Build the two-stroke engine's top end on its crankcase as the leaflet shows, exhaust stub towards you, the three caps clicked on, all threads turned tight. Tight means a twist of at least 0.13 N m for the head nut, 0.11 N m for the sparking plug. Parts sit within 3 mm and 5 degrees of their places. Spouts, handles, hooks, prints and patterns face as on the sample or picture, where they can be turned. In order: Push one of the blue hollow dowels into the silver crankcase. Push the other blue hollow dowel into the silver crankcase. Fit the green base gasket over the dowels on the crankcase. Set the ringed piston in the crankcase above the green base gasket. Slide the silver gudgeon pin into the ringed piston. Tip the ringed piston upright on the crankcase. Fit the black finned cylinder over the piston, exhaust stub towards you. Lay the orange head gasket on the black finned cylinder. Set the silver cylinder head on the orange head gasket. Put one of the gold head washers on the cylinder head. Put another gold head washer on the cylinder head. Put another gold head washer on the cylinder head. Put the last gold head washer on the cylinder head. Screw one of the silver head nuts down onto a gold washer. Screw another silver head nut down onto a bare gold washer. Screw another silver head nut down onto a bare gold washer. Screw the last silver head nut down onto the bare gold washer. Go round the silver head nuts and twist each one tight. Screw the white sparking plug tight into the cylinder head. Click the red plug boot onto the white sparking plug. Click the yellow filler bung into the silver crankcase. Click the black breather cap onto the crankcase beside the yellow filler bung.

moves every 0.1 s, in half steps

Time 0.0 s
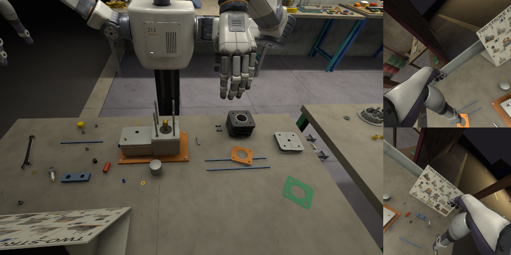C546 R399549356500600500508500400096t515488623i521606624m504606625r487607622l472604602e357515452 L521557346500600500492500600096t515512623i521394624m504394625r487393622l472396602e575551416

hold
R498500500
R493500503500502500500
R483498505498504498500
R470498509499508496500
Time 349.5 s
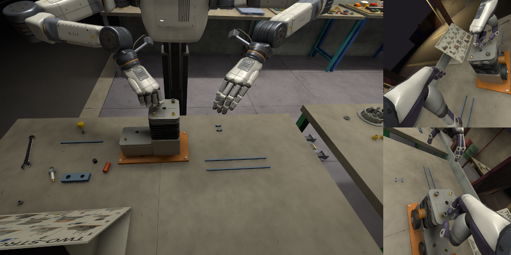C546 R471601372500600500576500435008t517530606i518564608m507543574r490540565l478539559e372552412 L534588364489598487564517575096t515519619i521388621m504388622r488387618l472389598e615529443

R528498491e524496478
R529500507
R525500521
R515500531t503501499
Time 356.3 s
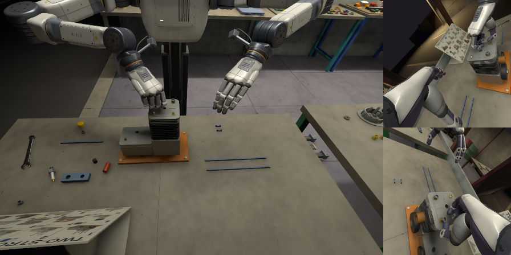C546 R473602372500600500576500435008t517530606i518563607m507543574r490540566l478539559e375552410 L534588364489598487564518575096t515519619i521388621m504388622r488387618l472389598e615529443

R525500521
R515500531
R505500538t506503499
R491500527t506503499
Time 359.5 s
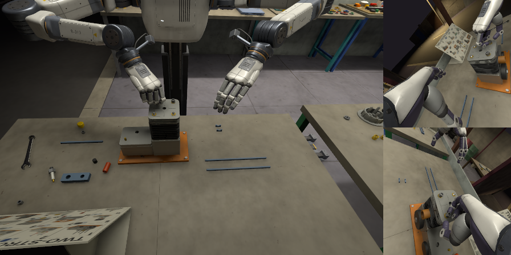C546 R471601377500600499576500435010t518530606i518567608m507543574r490540566l478539559e372551413 L534587365488598487564518575096t515519619i521388621m504388622r488387618l472389598e615529443

R498502467i500496499
R517500477
R530498491
R531498508
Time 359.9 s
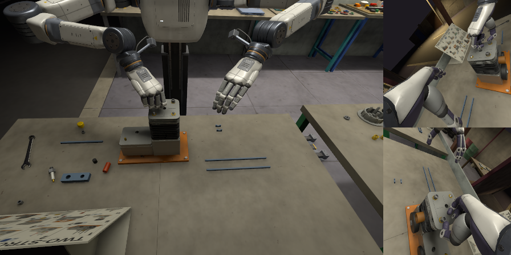C546 R474602372500600500576500435010t515528607i518563608m507543574r490540566l478539559e375552410 L534588364489598487564517575096t515519619i521388621m504388622r488387618l472389598e615529443

R525500521
R517502532t504502499
R506500536t507503499
R493500529t507503499
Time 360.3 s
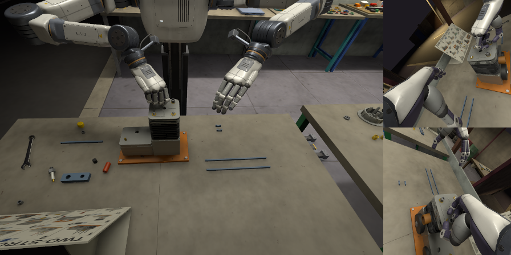C546 R475602377500600500576500435008t518530606i518563608m507543574r490540566l478539559e375553410 L534588364489598487564518575096t515519619i521388621m504388622r488387618l472389598e615529443

R475500512t502502500
R467502492t499500500
R471502478
R482502466i500498500
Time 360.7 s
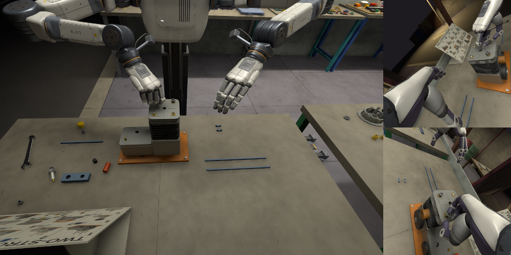C546 R471602376500600500576500435009t518531606i517566608m507543574r490540566l478539559e372552413 L534588364488598487564518575096t515519619i521388621m504388622r488387618l472389598e615529443

R498502467e508492491
R518500479
R530500491
R531500508
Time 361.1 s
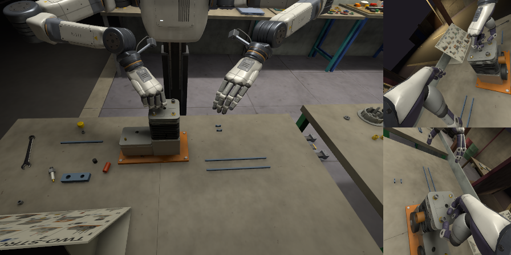C546 R474602372500600500576500435009t516529607i518563608m507543574r490540566l478539559e375551410 L534588364489598487564518575096t515519619i521388621m504388622r488387618l472389598e615529443

R525498521
R515498531
R507500538t506501500
R495500529t507502499
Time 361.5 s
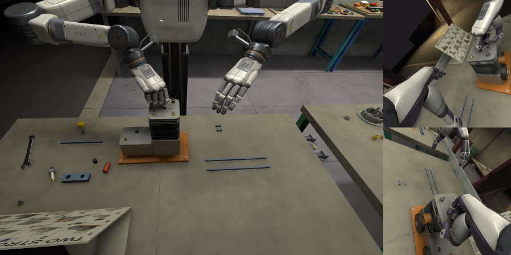C546 R475602378500600500576500435008t518530607i518563608m507543574r490540566l478539559e375552410 L534588364489598487564517575096t515519619i521388621m504388622r488387618l472389598e615529443

R475500512t502501500
R469500492t499500500
R471500478
R482502464
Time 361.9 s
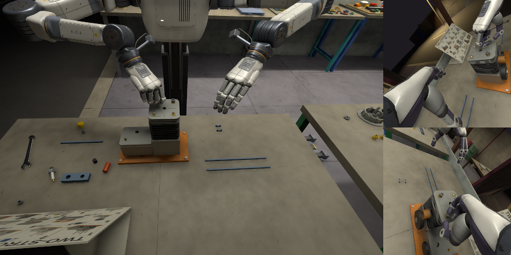C546 R471601376500600500576500435009t518530607i518566609m507543574r490540566l478539559e372552413 L534588364488598487564518575096t515519619i521388621m504388622r488387618l472389598e615529443

R494502466i500496498
R504500480i500498499
hold
hold
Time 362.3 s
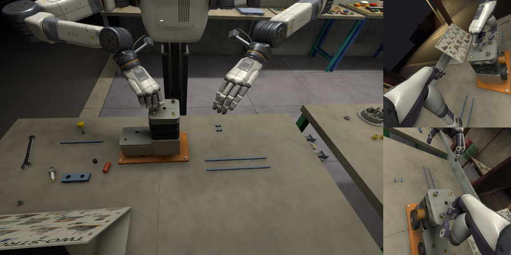C546 R471602372500600500576500435008t517530607i518563608m507543574r490540566l478539559e372552412 L534588364489598487564518575096t515519619i521388621m504388622r488387618l472389598e615529443

R500500500
R498500500500498500500i500501500
R500500500500486500500
R504500503500472500500
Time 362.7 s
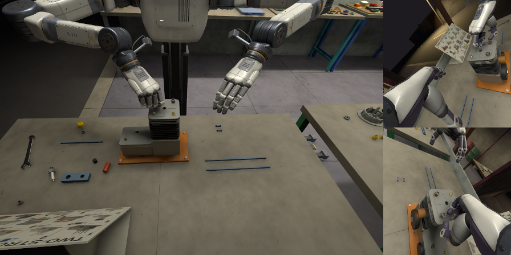C546 R471602372500600500579500438008t517530607i518564608m507543574r490540566l478539559e372551412 L534588364489598487564518575096t515519619i521388621m504388622r488387618l472389598e615529443

R506500503500466500500e498486498
R505500505500464500500
R505500505500464500500
R505500505500462498500
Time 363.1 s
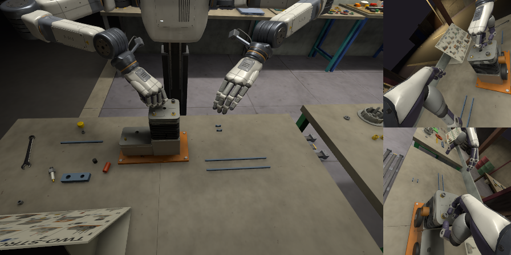C546 R472602373500600500592500460008t517530607i518564608m507543574r490540566l478539559e373550411 L534588364489598487564518575096t515519619i521388621m504388622r488387618l472389598e615529443

R506500503500462498500
R506502503500464500500
R505500505500464500500
R505500505500464500500
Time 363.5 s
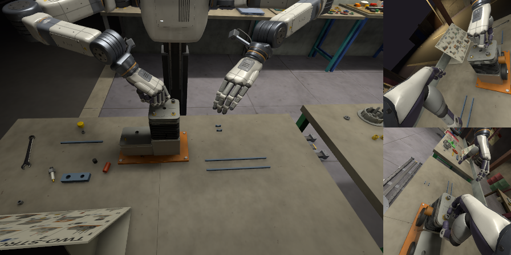C546 R473602374500600500599500486008t517530607i518564608m507543574r490540566l478539559e375551410 L534588364489598487564518575096t515519619i521388621m504388622r488387618l472389598e615529443

R505500505500464500500
R505502505500466500500
R504500503500478500500
R500500500
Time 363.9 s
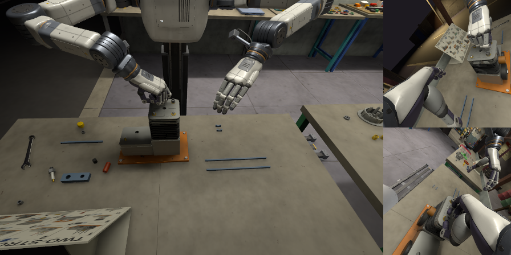C546 R474602375501600500600499509008t517530607i518564608m507543574r490540566l478539559e378552408 L534588364489598487564518575096t515519619i521388621m504388622r488387618l472389598e615529443

hold
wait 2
Rt500505500i500495500
hold
Ri500495500
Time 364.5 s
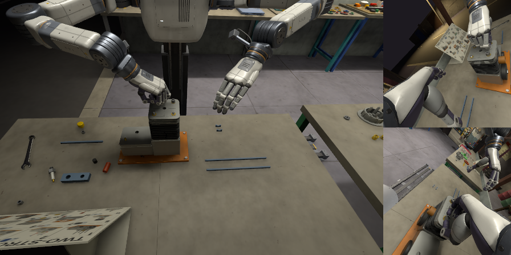C546 R474602375500600500600500509004t517533607i518560608m507543574r490540566l478539559e378552408 L534588364489598487564518575096t515519619i521388621m504388622r488387618l472389598e615529443

Rt500498500i500495500
Ri500495500
Rt501502498i501497498
Rt501512494i502490493m500500497r500501498l501500498
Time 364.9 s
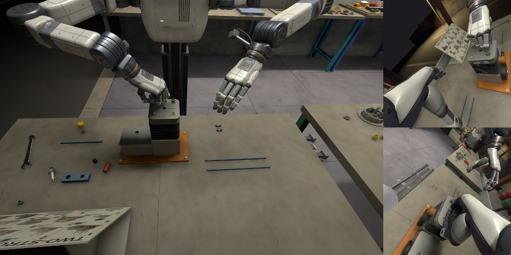C546 R474602375501600500600499509003t517532607i518557608m507543574r490540566l478539559e378552408 L534588364489598487564518575096t515519619i521388621m504388622r488387618l472389598e615529443

Rt503520489i504484488r500500497
Rt502521487i504482486m500500497r500500497l501500497
Rt503522487i505480486m500500497r500500497
Rm500500497r500500497l501500498
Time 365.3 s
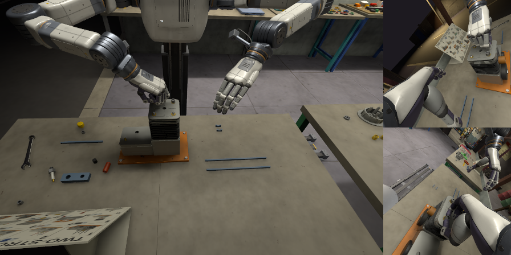C546 R474602375501600500600499509001t518534606i519557607m507543571r490540562l479539557e378552408 L534588364489598487564518575096t515519619i521388621m504388622r488387618l472389598e615529443

Rt503522486i505479485m500500497r500500497l500500498
Rm500500497l500500498
R500500500500504500500m500500497r500501497l500500498
R498502500500524500500
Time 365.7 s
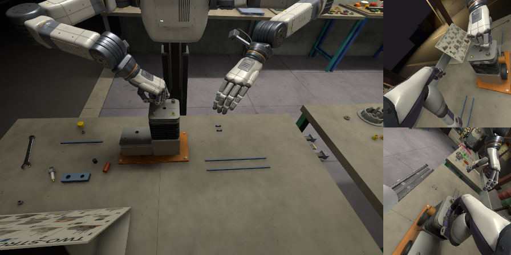C546 R474602375501600500600499509001t518534607i518556608m507543567r490540559l479539554e378552408 L534588364489598487564518575096t515519619i521388621m504388622r488387618l472389598e615529443

R498502500500548502500m500500497r500501498l500501498e479480512
R498502500500562502500
R498502500500564500500
R498502502500564498500m500501499r500501499l500501499
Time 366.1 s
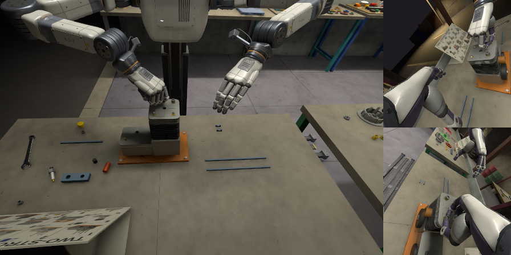C546 R473602375500600500595500469001t519534607i518556608m507543564r490541557l478540552e374549410 L534588364488598487564518575096t515519619i521388621m504388622r488387618l472389598e615529443

R498502502500564500500
R498502502502562500500
R498502502500564500500t502522485m500501500r499502499
R498502502500564500500
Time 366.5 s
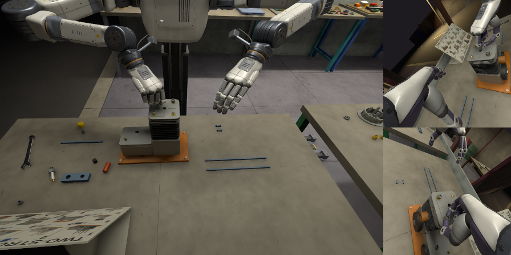C546 R473602375500600500571500430001t518534607i518557608m507544563r490542556l478541551e374551411 L534588364488598487564518575096t515519619i521388621m504388622r488387618l472389598e615529443

R498500502500564500500
R500500502502564500500
R500502502502564500500e542512471
R500502502500564500500
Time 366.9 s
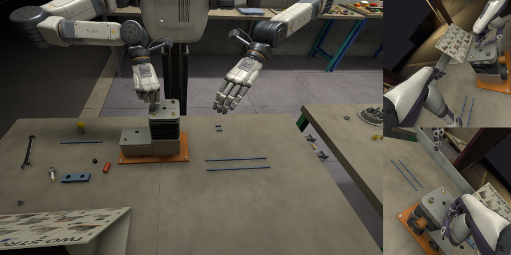C546 R473602375501600500533500405001t518534607i518557608m507545563r490543556l478541551e381554406 L534588364489598487564518575096t515519619i521388621m504388622r488387618l472389598e615529443

R500500502500560500500
R500500502502538500500
hold
hold
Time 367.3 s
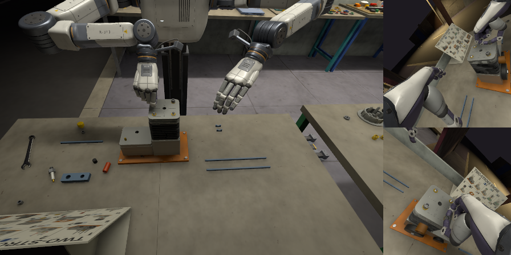C546 R473602375501600499505499400001t517534607i518557608m507545563r490543556l478541551e387557402 L534588364489598487564518575096t515519619i521388621m504388622r488387618l472389598e615529443

hold
hold
Rt501512493i502488493
Rt500501500i500499500
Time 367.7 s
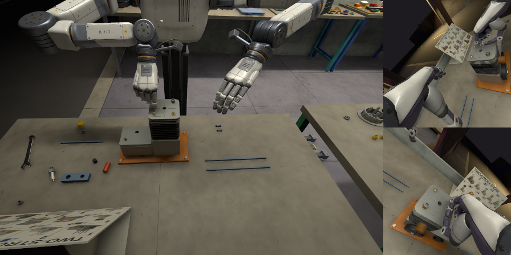C546 R472602375500600500505500400001t518535607i521556608m507545563r490543556l478541551e387556402 L534588364489598487564518575096t515519619i521388621m504388622r488387618l472389598e615529443

R502500500500500500500t499497500i497502500
Rt500495500i495505500
R500502500t501493500i498508499m500499503r500499502l500499502
Rt501495500i499507499m500499507r501496504l501497503
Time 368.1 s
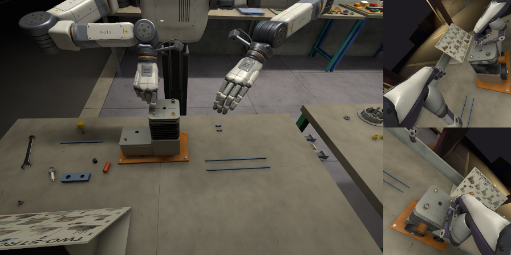C546 R473602375500600500505500400011t517528607i518563608m507544565r490542557l478541552e387557402 L534588364488598487564518575096t515519619i521388621m504388622r488387618l472389598e615529443

Rt500499500i499503500m500498507r500499505l501498505
Rt500502500m499500506r500499503
Rm499500504r500501504
Rm500500503r500501503l500500502
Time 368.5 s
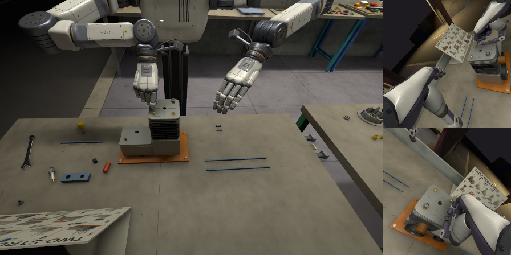C546 R473602375500600500505500400010t517529607i517565608m506543572r490541562l479539556e387557402 L534588364489598487564518575096t515519619i521388621m504388622r488387618l472389598e615529443

Rm500500502r500500503
Rl500500502
hold
R500500498500482500500r500499501l501500502
R500500498500448500500r500499501
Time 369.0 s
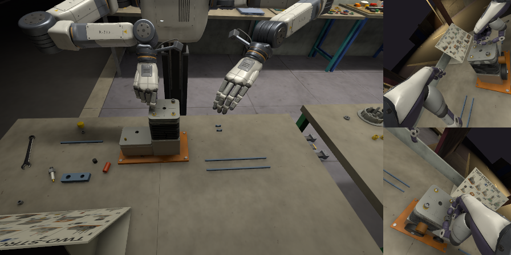C546 R473602375500600500509500400010t517529607i517565608m506543574r490541565l479539559e386556403 L534588364488598487564518575096t515519619i521388621m504388622r488387618l472389598e615529443

R500500498500424500500r500500501e441476534
R500500500500414500500i500500499r500500501
R500500498500412500500
R502500498500414498500
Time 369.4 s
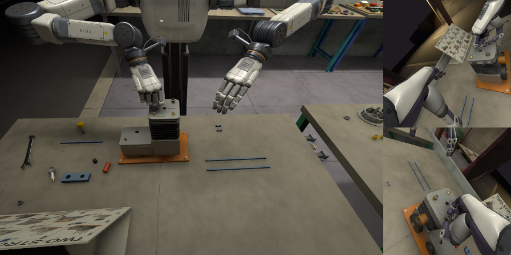C546 R473602375499600500563500423010t517529607i518565607m506543574r490540566l479539560e375552409 L534588364489598487564518575096t515519619i521388621m504388622r488387618l472389598e615529443

R502500498500414498500
R502500498500416498500
R503498496500432498500
R502498498500464498500
